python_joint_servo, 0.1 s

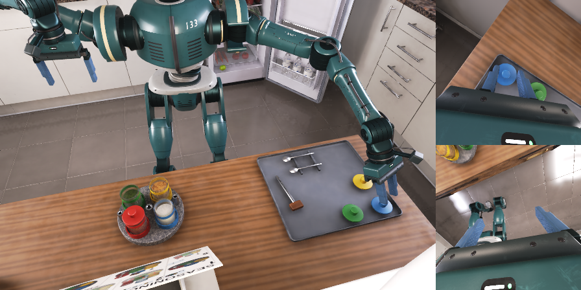R joints -4 120 34 123 -49 95 -135, 298 -292 329, 0 0 -100, 0 -100 0, 110. L joints 85 56 -103 49 82 -44 30, 625 591 68, 49 27 -83, 48 -88 -1, 38. Torso joints 361. Base. Camera 1024 58 785, -68 6 -73, 10 99 -2
right.servo_j([-0.063, 2.092, 0.589, 2.152, -0.860, 1.656, -2.351])
right.gripper.move(0.110)
left.servo_j([1.477, 0.978, -1.791, 0.858, 1.433, -0.776, 0.518])
left.gripper.move(0.038)
torso.move(0.361)
base.move(0.000, 0.000, 0.000)

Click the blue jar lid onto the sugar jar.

left.servo_j([1.467, 0.974, -1.791, 0.852, 1.433, -0.768, 0.519])
